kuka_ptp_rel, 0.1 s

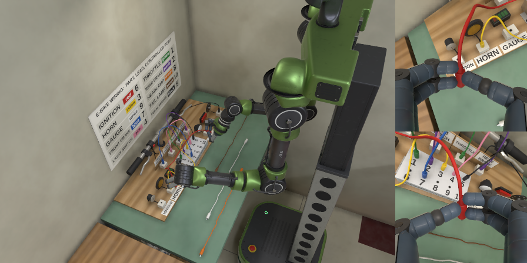R joints -31 -8 115 12 -77 80, 487 -25 187, 67 -14 -73, 33 -83 46, 3, tips 0 -9 127, 12 10 130, -12 12 132. L joints 28 -5 112 37 -110 27, 490 321 188, 63 -3 -78, -46 -82 -34, 3, tips 0 9 126, 12 -11 131, -12 -11 131. Torso joints 766. Base. Camera -56 1001 1390, 35 -60 -72, -90 -44 -7

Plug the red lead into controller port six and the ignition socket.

R: PTP_REL {A1 -2.58, A2 0.75, A3 -1.12, A4 -3.01, A5 3.92, A6 5.07}
R: GRIP(0.0)
L: PTP_REL {A1 1.36, A2 -0.21, A3 -0.10, A4 2.50, A5 1.58, A6 1.02}
L: GRIP(0.0)
